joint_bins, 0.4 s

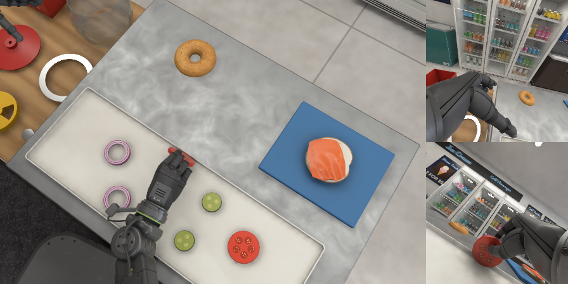R joints -17 46 -24 118 -76 -41 115, 464 -255 935, 82 4 -57, 57 -10 82, 4, tips 13 28 105, 13 51 106, 5 37 62, -8 34 56, -18 33 50. L joints 55 49 -51 117 52 -57 95, 553 92 1118, 13 -77 -63, -96 -24 10, 81, tips 13 10 103, 18 -89 104, 3 -89 105, -11 -90 102, -24 -88 86. Torso joints 787. Base. Camera 254 -452 1765, 31 16 -94, 42 -91 -1

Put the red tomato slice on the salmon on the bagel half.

128 127 128 127 127 128 129 0 128 134 126 129 123 127 128 129 126 128 128 126 127 128 127 128 128 128 128 128 128 128 255 128 128 128 128 128 128 128 128 128 128 128 128 128 128 128 128 128 128 128
